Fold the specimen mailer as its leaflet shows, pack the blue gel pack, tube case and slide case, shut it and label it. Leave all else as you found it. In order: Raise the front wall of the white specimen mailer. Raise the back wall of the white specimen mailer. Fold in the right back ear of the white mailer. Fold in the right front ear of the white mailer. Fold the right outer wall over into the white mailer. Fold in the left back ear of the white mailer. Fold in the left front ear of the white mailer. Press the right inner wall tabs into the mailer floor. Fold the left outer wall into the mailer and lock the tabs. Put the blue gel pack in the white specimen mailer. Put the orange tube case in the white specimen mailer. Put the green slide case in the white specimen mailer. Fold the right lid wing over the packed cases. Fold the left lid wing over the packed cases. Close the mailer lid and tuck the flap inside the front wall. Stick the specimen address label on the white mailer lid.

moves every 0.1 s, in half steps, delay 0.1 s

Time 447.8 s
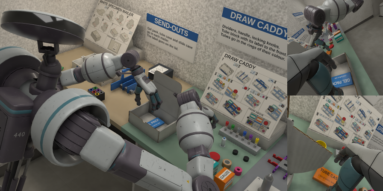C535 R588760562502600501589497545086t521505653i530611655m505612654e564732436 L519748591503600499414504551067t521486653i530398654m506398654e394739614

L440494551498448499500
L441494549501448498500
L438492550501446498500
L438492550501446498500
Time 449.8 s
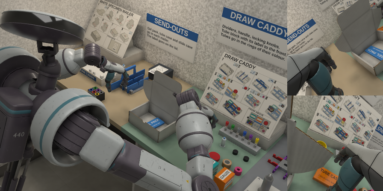C535 R588760562503600501589497545086t521505653i530611655m505612654e564732437 L482743622506600504418507443067t521486653i530398654m506398654e351735611

hold
R505536499
R511570497
R508568498
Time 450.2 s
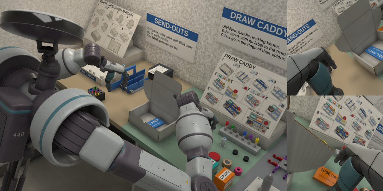C535 R589765562503600501589497545086t521505653i530611655m505612654e563733436 L482743622506600504418507443067t521486653i530398654m506398654e351735611

R503540499
R500528500e496504495
R498528499
R500516500
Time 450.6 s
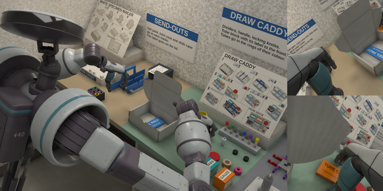C535 R590774562503600501589497545086t521505653i530611655m505612654e561736435 L482743622506600504418507443067t521486653i530398654m506398654e351735611

hold
hold
Rt500501500i500499500m500498500
Rt500504500i500496500m500495500
hold
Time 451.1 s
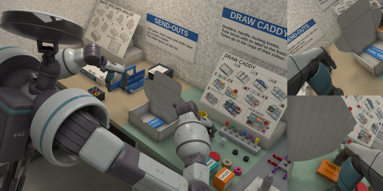C535 R590775562503600501589497545085t521505653i530611655m505611654e561737434 L482743622506600504418507443067t521486653i530398654m506398654e351735611

Rt500502500i500499500m500499500
Rt500506500i500496500m500498500
Rt500501500i500499500m500499500
Rt500504500i500497500m500498500
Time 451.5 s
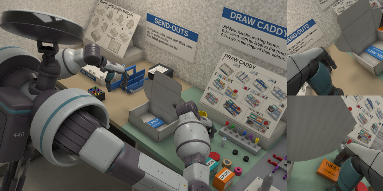C535 R590775562503600501589497545076t521510653i530607655m505607654e561737434 L482743622506600504418507443067t521486653i530398654m506398654e351735611

Rt500499500i500501500m501500500
Rt500501500i500499500m500498500
Rt500503500i500496500m500495500
Rt500504500
Rt500504500i500495500m500495500
Rt500504500i500495500m500495500
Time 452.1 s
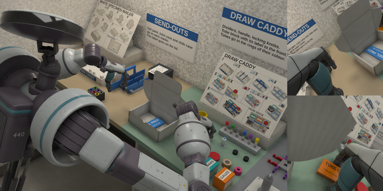C535 R590775562503600501589497545068t521514653i530602655m506602654e561737434 L482743622506600504418507443067t521486653i530398654m506398654e351735611

Rt500504500i500495500m500495500
Ri500495500m500495500
Rt500504500i500495500m500495500
Rt500504500i500495500m500495500
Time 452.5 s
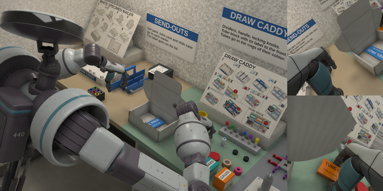C535 R590775562503600501589497545058t522518653i530597655m506596654e561737434 L482743622506600504418507443067t521486653i530398654m506398654e351735611

Rt500504500i500495500m500495500
Rt500504500i500494500m500495500
Rt500499500i500498500m500501500
Rt500505499i500497499m500499499
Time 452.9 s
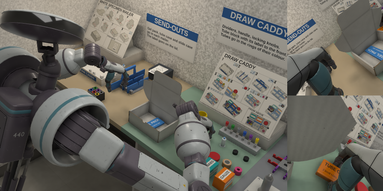C535 R590775562503600501589497545051t522520654i530591655m506591655e561737434 L482743622506600504418507443067t521486653i530398654m506398654e351735611

Rt500511498i500495499m500498499
R500498500t501516498i500492499m500495499
R500488500t501514498i500491498
R500474500t501515498i500490498m500494499
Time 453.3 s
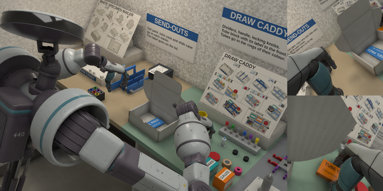C535 R590775562503600501589497545049t521522653i530591655m506592654e561737434 L482743622506600504418507443067t521486653i530398654m506398654e351735611

R500450500
R500436500
R500454500
hold
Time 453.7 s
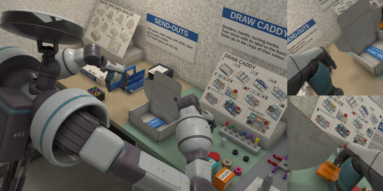C535 R590764562503600502589496545049t521522653i530591654m506591654e562734435 L482743622506600504418507443067t521486653i530398654m506398654e351735611

hold
R500500500
R498492496500496500500
R487458474500478500500e515468458
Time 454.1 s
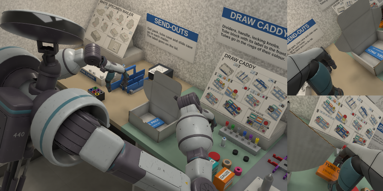C535 R590764562503600501589497545049t521522653i530591654m506591654e563734436 L482743622506600504418507443067t521486653i530398654m506398654e351735611

R476424449500456500500e524442419
R469420426502446501500e520432391
R458446413501444503500e508434375
R453474406501444503500
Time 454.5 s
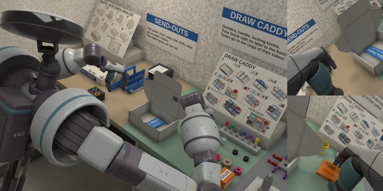C535 R584751551503600502571497570049t521522653i530591654m506591654e566724421 L482743622506600504418507443067t521486653i530398654m506398654e351735611

R449488410501442503500
R442498436501442503500
R437500470501444503500
R432502518499444502500
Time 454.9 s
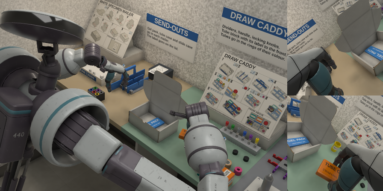C535 R572749535502600503536497593049t521522653i530591654m506591654e564711396 L482743622506600504418507443067t521486653i530398654m506398654e351735611

R428502555499444502500
R427502582499444502500
R425500593499444502500e519542611
R423500596501442503500
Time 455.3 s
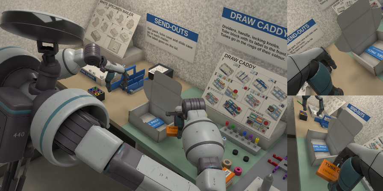C535 R557749547500600503495497600049t521522653i530591654m506591654e566715405 L482743622506600504418507443067t521486653i530398654m506398654e351735611

R422500594502444501500
R422500594502444501500
R423500596500444500500
R423500596500446500500
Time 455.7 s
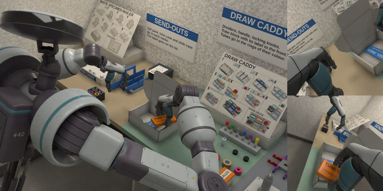C535 R540749567499600503454497589049t521522653i530591654m506591654e568723432 L482743622506600504418507443067t521486653i530398654m506398654e351735611

R428500588500450500500
R454500554502468501500
R484498519502488501500
hold
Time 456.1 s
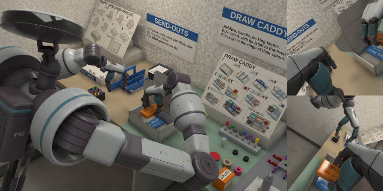C535 R528750583498600502430497571049t521522653i530591654m506591654e566726458 L482744623506600504418507443067t521486653i530398654m506398654e351735611

hold
hold
hold
R499502502
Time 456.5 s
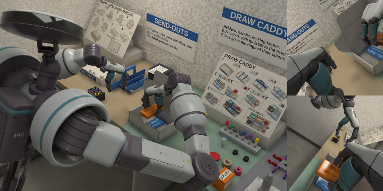C535 R529749582498600503430497571049t521522653i530591654m506591654e566726458 L482743622506600504418507443067t521486653i530398654m506398654e351735611

R502502501
hold
hold
R500500500
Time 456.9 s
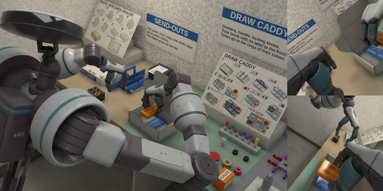C535 R529750582498600502430497571049t521522653i530591654m506591654e566726459 L482743622506600504418507443067t521486653i530398654m506398654e351735611

hold
R506514506
R515536514
R519550518500502500500
R516550516e495510504
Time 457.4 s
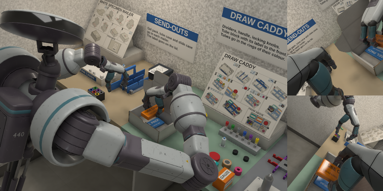C535 R530753584498600502430497571049t521522653i530591654m506591654e565727459 L482743622506600504418507443067t521486653i530398654m506398654e351735611

R510550511
R505560503
R500558500
R498544499
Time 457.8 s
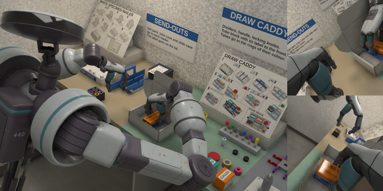C535 R533765586497600502431497572049t521522653i530591654m506591654e563731459 L482743622506600504418507443067t521486653i530398654m506398654e351735611

R500522500
R500510500
hold
hold
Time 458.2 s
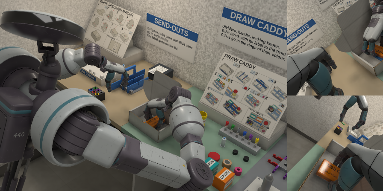C535 R533771586498600503431497572049t521522653i530591654m506591654e562733458 L482743622506600504418507443067t521486653i530398654m506398654e351735611

Rt501507499i499495499m500497499
Rt501500500i500499500m500499500
Rt500499500i500501500m500501500
hold
Rt499500500i500501500m500502500
Rt500499500i500501500
Rt500495500i500506500m500505500
Rt500494500i500508500m500506500
Rt500496500i500506500
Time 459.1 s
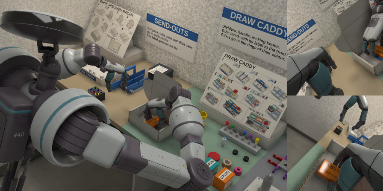C535 R533771586498600503431497572055t521518653i530594655m506594654e562733458 L482743622506600504418507443067t521486653i530398654m506398654e351735611

Rt500499500m500503500
Rt500501500
hold
Rt500501500
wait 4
R499498497
hold
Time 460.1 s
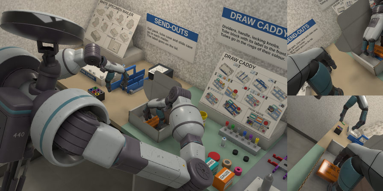C535 R533771586498600503431497572064t521516653i530600655m505600655e562733458 L482743622506600504418507443067t521486653i530398654m506398654e351735611

R500500500
hold
hold
R500472500 L463506536500492500500
R498444499 L428512572500484500500
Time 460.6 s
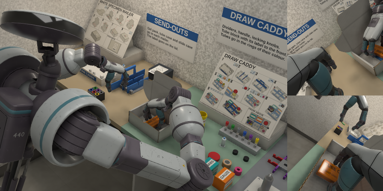C535 R533771586498600502431497572064t521516653i530600655m505600655e562733458 L482743623506600504418507443067t521486653i530398654m506398654e351735611

R493430496 L408514585497480501500
R487436490 L409518584497480501500
R487438486 L414516584500480500500e414442485
R492444479497504501500 L417516583500480500500
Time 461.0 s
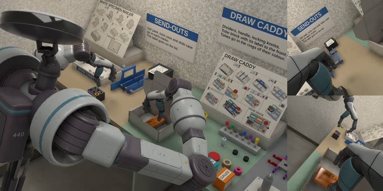C535 R531757585498600503431497572064t521516653i530600655m505600655e564729459 L463747641505600503427506432067t521486653i530398654m506398654e333727608

R512462463499522502500 L414514584501478503500
R536482449502542501500 L412516583499478502500
R550492439502550501500e514486397 L413514581499480502500
R553492436502552501500 L413512581502480501500
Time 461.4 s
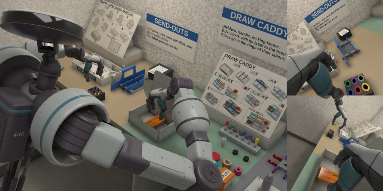C535 R535750576498600503447496585064t521516653i530600655m505600655e567726449 L444750660504600503439505421067t521486653i530398654m506398654e318714605

R554492439502554501500 L412514583502480501500
R551494440500554500500 L411518585501480503500
R550492441501552498500 L413516586499478502500
R550492441501552498500 L414516584499478502500
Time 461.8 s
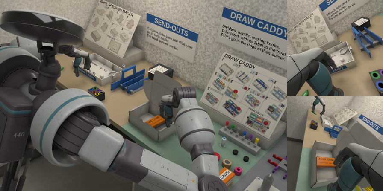C535 R546748563500600505485495599064t521516653i530600655m505600655e568722428 L426753678503600504451505413067t521486653i530398654m506398654e308704601

R551494440500552500500 L414516584501480503500
R551492440502554501500 L414514584501480503500
R550492441502554501500 L415516582501480503500
R550494441500552500500 L415516582501480503500
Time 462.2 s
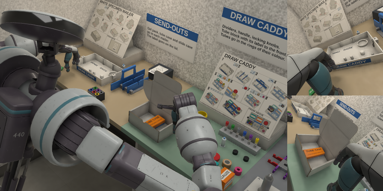C535 R557746550501600506524494597064t521516653i530600655m505600655e567719412 L408756696502600503465504407067t521486653i530398654m506398654e305702599

R553494441498552499500 L414516584501480503500
R548492445501550498500 L414514584499478502500
R529496466501532498500 L415516582499478502500
R509500489 L422514577501482503500
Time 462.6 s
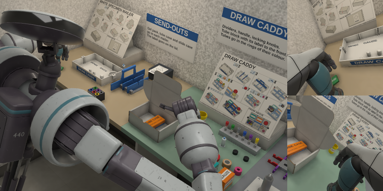C535 R568744538504600507557492582064t521516653i530600655m505600655e564715401 L389759714502600502479502402067t521486653i530398654m506398654e306702600

R502502501 L452510551502488501500
L484506519
hold
hold
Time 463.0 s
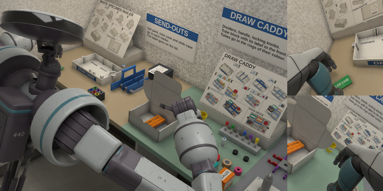C535 R568744538504600506559492581064t521516653i530600655m505600655e564715400 L380760723501600502487502401067t521486653i530398654m506398654e308703602

hold
hold
hold
L500502500
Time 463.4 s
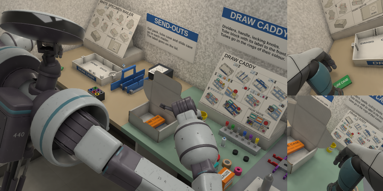C535 R568744537504600506559492581064t521516653i530600655m505600655e564715400 L380760722501600503486503401067t521486653i530398654m506398654e308703602

hold
L500500500
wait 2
L498538503500498500500
L494570506500496500500
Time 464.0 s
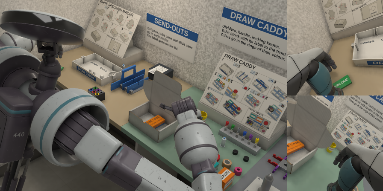C535 R568744537504600506559492581064t521516653i530600655m505600655e564715400 L380760723501600503486503401067t521486653i530398654m506398654e308704602

L496568502500496500500
L501540503e507516500
L501528498
L499526497
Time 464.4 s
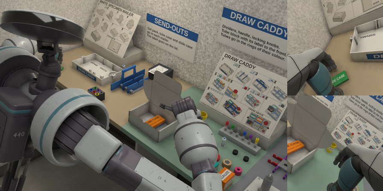C535 R568744538504600506559493581064t521516653i530600655m505600655e564715400 L380773724501600503489503401067t521486653i530398654m506398654e311710601

L500516500
Lt500497500i500502500m500502500
Lt501495500i500505500m500505500
Lt501495500
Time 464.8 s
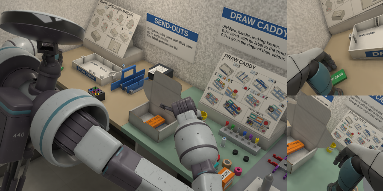C535 R568744537504600506559492581064t521516653i530600655m505600655e564715400 L380775723501600502489502401067t521486653i530398654m506398654e311711601

L500510500502500501500i500501500m499500500
Lt501490500i500503500m500501500
L499510502t501485499i500506499m500502499
Lt501483498i500508499m500504499
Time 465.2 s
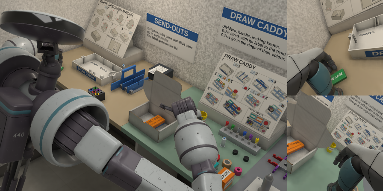C535 R568744537504600506559492581064t521516653i530600655m505600655e564715400 L380775723500600502489502401062t521485653i530402654m506401654e311711601

Lt501484498i500507499m500504499
Lt500502501i500499501m500500501
Lt500502501i500501501m500503501
Lt500500501i500502501m500503501
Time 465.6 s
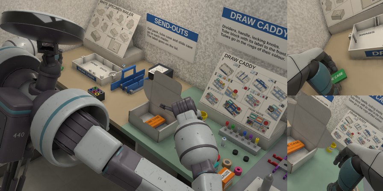C535 R568744537504600506559492581064t521516653i530600655m505600655e564715400 L380775723500600502489502401043t521472652i530410654m506405654e311711601

Lt500499501i500504500m500505500
Lt500498501i500505500m500505500
Lt500497501i500505500m500505500
Lt500497500i500505500m500505500
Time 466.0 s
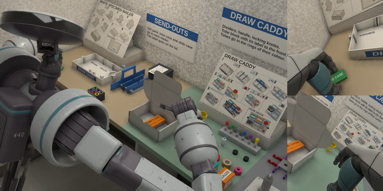C535 R568744537504600506559492581064t521516653i530600655m505600655e564715400 L380775723501600502489502401040t521472653i530413655m506410654e311711601

Lt500496500i500505500m500505500
Lt500495500i500505500m500505500
Li500505500m500505500
Lt500499500i501500500m500505500
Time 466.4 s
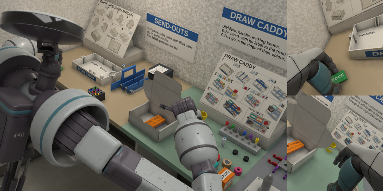C535 R568744537504600506559492581064t521516653i530600655m505600655e564715400 L380774723501600502489502401033t521471654i530418655m506416654e311711601

Lt500497500i500501500m500501500
Lt501492498i500504499m500501499
Lt501486497i499508498m500502499
Lt501482496i500510497m500504498
L499500502
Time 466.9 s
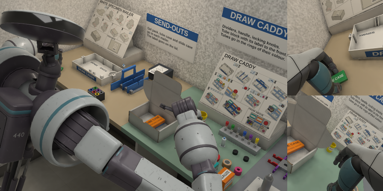C535 R568744537504600506559492581064t521516653i530600655m505600655e564715400 L380775723501600502489502401030t521470653i530420655m506418654e311711601

L499486502
L500456504m500504499
L499436502
L501450498i499510497
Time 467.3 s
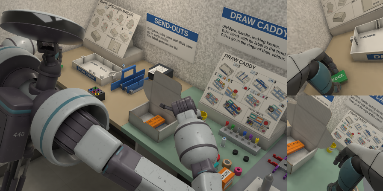C535 R568744538504600506559493581064t521516653i530600655m505600655e564715400 L380769724500600503489503401029t521469653i530420655m506418654e310709601

hold
hold
L498502503
hold
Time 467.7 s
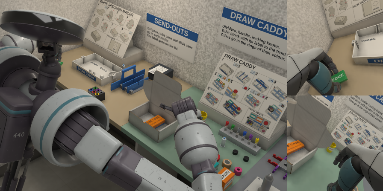C535 R568744537504600506559492581064t521516653i530600655m505600655e564715400 L380765723500600503489503401029t521469653i529420655m506418654e309705602

hold
hold
L498498499
hold
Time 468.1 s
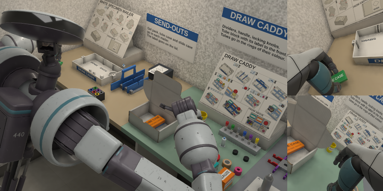C535 R568744537504600506559492581064t521516653i530600655m505600655e564715400 L380765723500600503489503401029t521469653i529420655m506418654e309705602

hold
L500500500
hold
L521498480500502500500
L557494445500508500500
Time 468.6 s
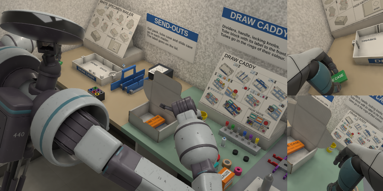C535 R568744537504600506559492581064t521516653i530600655m505600655e564715400 L380764723500600503489503401029t521469653i529420655m506418654e309705602

L584490419500512500500
L591488412500512500500
L592488410500512500500
L593490413498512499500e503504502
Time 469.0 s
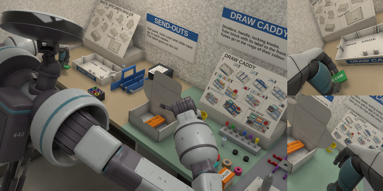C535 R568744537504600506559493581064t521516653i530600655m505600655e564715400 L397762706500600504481504402029t521469653i529420655m506418654e307705600

R500500500e503492499 L594490414498512499500e510506506
L593490413498512499500e516512509
L594490411498512499500
L594490411498514499500
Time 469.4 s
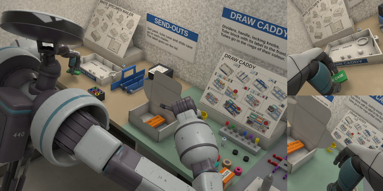C535 R568744537504600506559493581064t521516653i530600655m505600655e564714400 L416760687500600504472504404029t521469653i529420655m506418654e308707600

L593488413498514499500
L593490413498512499500
L593490413498512499500
L594490414498512499500
